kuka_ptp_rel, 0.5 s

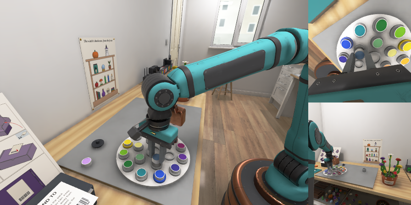R joints -45 14 93 0 73 138, 581 511 63, 0 0 -100, 100 -5 0, 28. Camera 414 820 417, 46 -78 -42, -86 -52 2

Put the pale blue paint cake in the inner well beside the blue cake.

PTP_REL {A1 -0.03, A2 0.80, A3 2.29, A4 0.00, A5 -3.06, A6 0.05}
GRIP(0.0)
